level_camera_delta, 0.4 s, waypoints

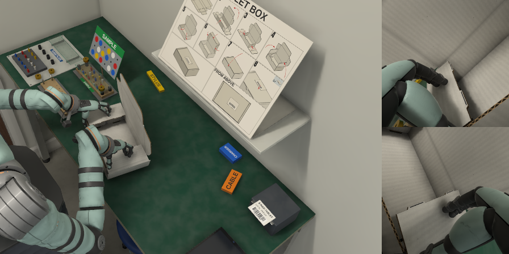R -171 1130 802, 2 100 -10, 67 6 74, 64, tips 13 3 107, 17 79 107, 3 81 106. L -269 1151 1000, 19 97 11, -85 22 -48, 81, tips 13 9 103, 17 -81 106, 3 -90 105. Base. Camera 1216, 5 76 65, 100 -6 0

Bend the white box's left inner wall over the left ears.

R511502496498468499462t501518497i500484498m500486499 L498513501497499504488t500494501i500505501m500523501 B501500500
